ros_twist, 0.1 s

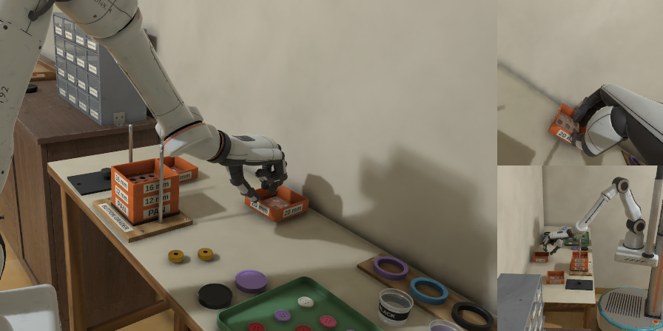R 638 371 867, 40 11 -91, 88 23 41, 21, tips 21 45 176, 34 88 178, 9 88 178, -14 57 94, -30 55 85. Base. Camera 179 -520 1331, 40 84 -38, 92 -39 9

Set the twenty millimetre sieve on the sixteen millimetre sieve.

twist: {linear: {x: -0.002, y: 0.006, z: -0.039}, angular: {x: 0.00, y: 0.00, z: 0.00}}
gripper: {position: 0.021}
thumb: {thumb_x: 0.000, thumb_y: 0.000, thumb_z: 0.000}
index: {index_x: 0.000, index_y: 0.000, index_z: 0.000}
middle: {middle_x: 0.000, middle_y: 0.000, middle_z: 0.000}
ring: {ring_x: 0.000, ring_y: 0.000, ring_z: 0.000}
little: {little_x: 0.000, little_y: 0.000, little_z: 0.000}
cmd_vel: {linear: {x: 0.000, y: 0.000}, angular: {z: 0.00}}
